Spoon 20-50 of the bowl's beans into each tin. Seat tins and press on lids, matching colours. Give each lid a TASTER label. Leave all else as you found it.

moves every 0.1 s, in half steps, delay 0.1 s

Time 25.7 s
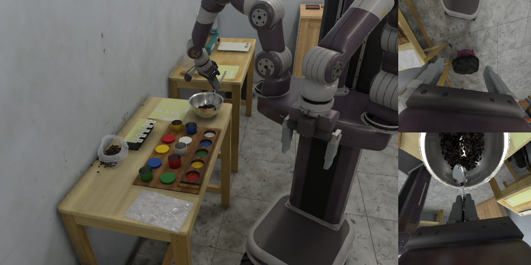C534 R516663582544584533439501580009e520552545 L560622408500600500578500437094e610531442

R503550495510500486500
R493542492503498497500
R493528492496498507500
R493516492490500516500
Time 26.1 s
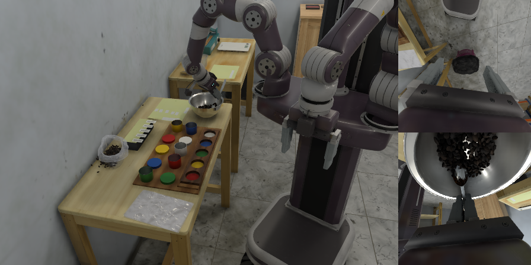C534 R514671581545582535439500579009e514561546 L559622408500600500578500437094e610531442

R486510490487500519500
R479510487484500522500
R484510490480500525500
R490510495477500528500
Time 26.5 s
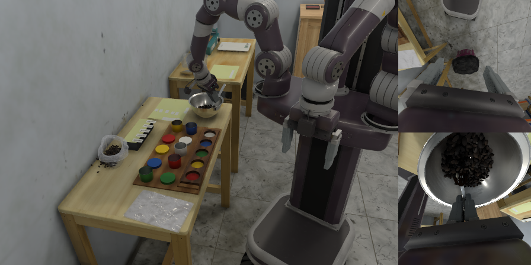C534 R511674579531592524439500579009e517558548 L559622408500600500578500437094e610531442

R491506497476500530500
R490502495478500530500
R489498493478500530500
R488494495478500530500
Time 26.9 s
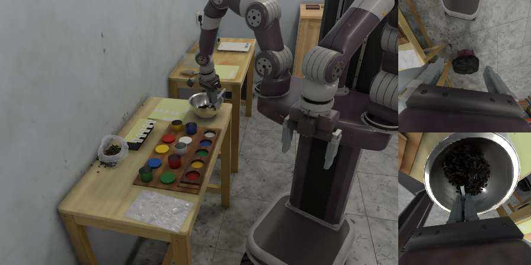C534 R508675578510599507439500579009e523554554 L560622408500600500578500437094e610531442

R491492499480500525500
R493490498485500519500
R495488497484500522500
R495486497479500527500
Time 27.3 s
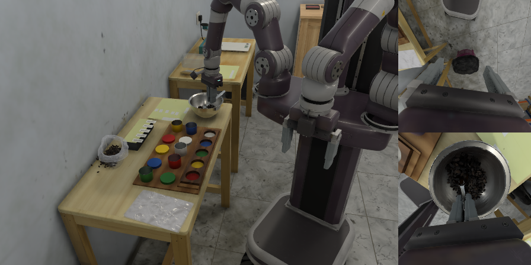C534 R507673578493600494439500580009e529552559 L560622408500600500578500437094e610531442

R496486499479498527500
R498488501484498524500
R502482501486500521500
R507478502484500522500
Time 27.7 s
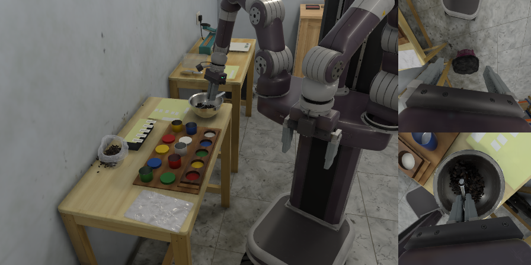C534 R506671578476595481439500579009e536553562 L560622408500600500578500437094e610531442

R510474505482500524500
R511474507482500524500
R507480502480496525500
R503486497482492524500
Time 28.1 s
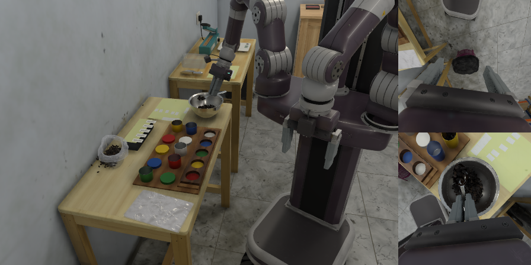C534 R508666579459586468438500579009e543555567 L560622408500600500578500437094e610531442

R493492485490480514500
R485498473499470502500
R479500467504466499500
R477500465506464498500
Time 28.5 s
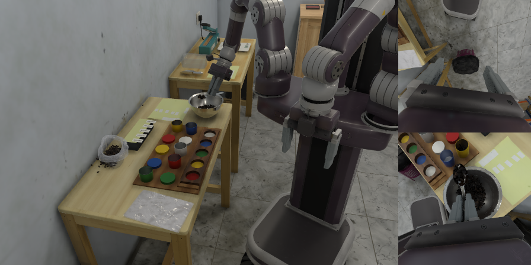C534 R505665574462582457424499565009e541557568 L560622408500600500578500437094e610531442

R477502465506464498500
R478502463505464496500
R476500461505464496500
R475500460506464498500
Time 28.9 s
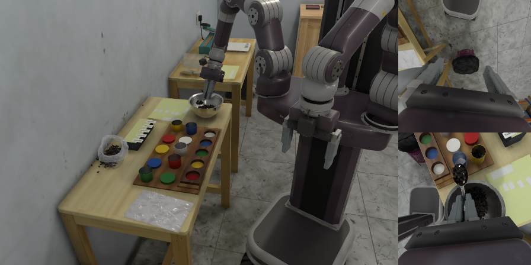C534 R500666567477585452409499542009e532557564 L560622408500600500578500437094e610531442

R474502458506464498500
R474502458508466498500
R474500456505466496500
R474500458505468496500
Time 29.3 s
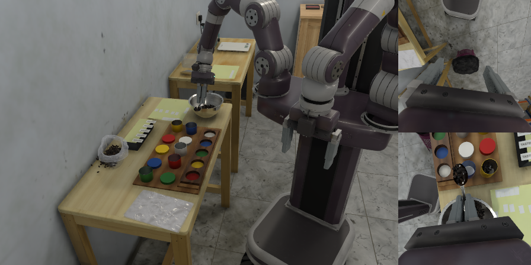C534 R493667556494588453401500512009e524557558 L560622408500600500578500437094e610531442

R486500475504480499500
R495498491
hold
hold
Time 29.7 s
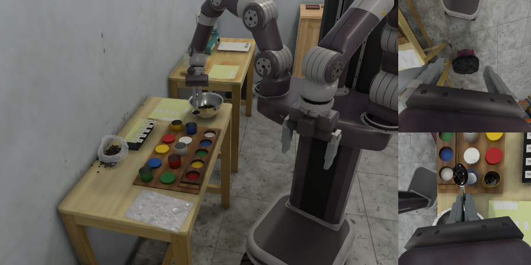C534 R491667554497588454400500507009e521557556 L560622408500600500578500437094e610531442

hold
hold
R490506503515498500500
R477512507529498498500
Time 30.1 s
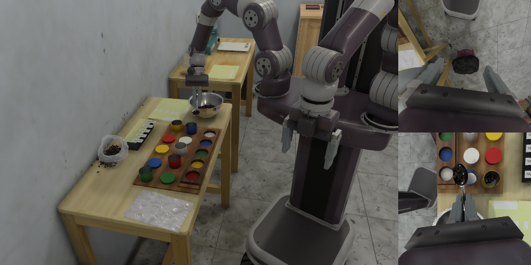C534 R490667554497590457400500506009e520556555 L560622408500600500578500437094e610531442

R473514506535498498500
R476512503537498499500
R487510500537498499500
R494508495537498499500
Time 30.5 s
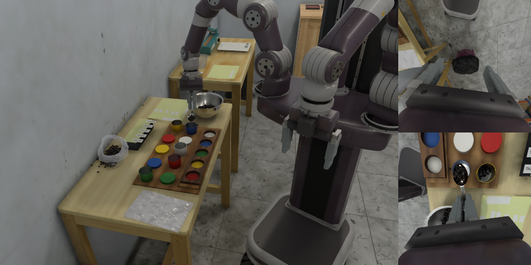C534 R485671555500599486400500505009e516554546 L559622408500600500578500437094e610531442

R498502494535496500500
R498496492535492498500
R497492490535492498500
R495488491535492500500
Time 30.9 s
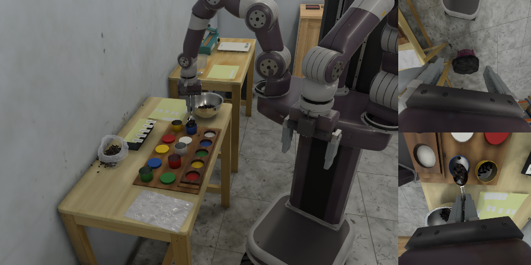C534 R484670553501599513400501499009e515552536 L559622408500600500578500437094e610531442

R498486492536490502500
R498484492534490502500
R499484490535492504500
R498482488537492503500
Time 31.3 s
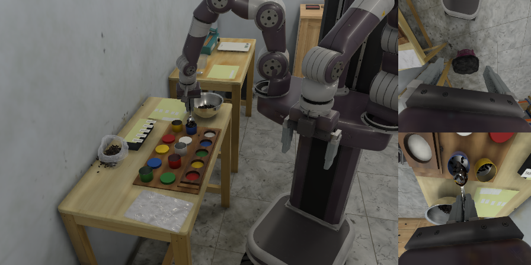C534 R483668551497592538400500492009e519553525 L560622408500600500578500437094e610531442

R498482486535490504500
R498484486535490504500
R499486484535492504500
R501484483533492507500
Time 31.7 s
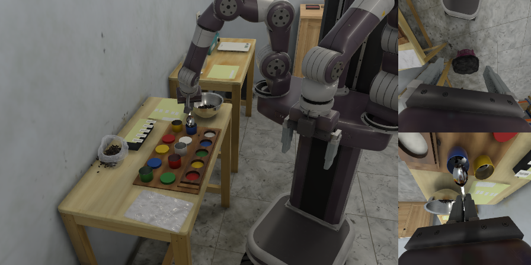C534 R483665548492581558401500485009e521557516 L560622408500600500578500437094e610531442

R502476487525494505500
R503464495513496502500
R504452507500506500500
R506446521492516500500
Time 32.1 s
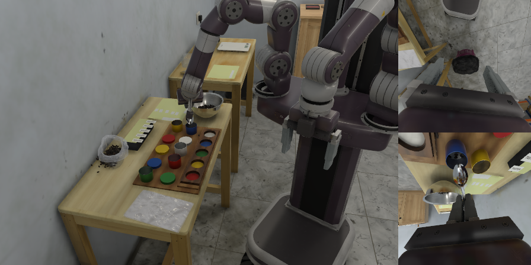C534 R483658546489574566401500484009e524555513 L559623408500600500578500437094e610531442

R508458533490524501500
R510476541490530501500
R510486541489534504500
R510488539489536504500
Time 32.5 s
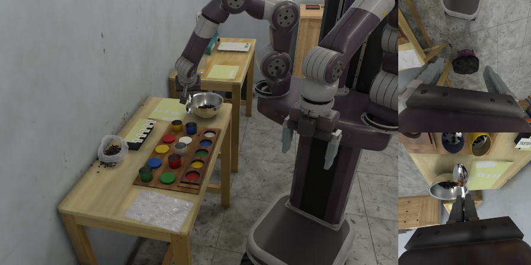C534 R484651554501579561400497505009e526550519 L560623408500600500578500437094e610531442

R512490538490534503500
R512490538490534503500
R514490538489534504500
R513490536489534504500
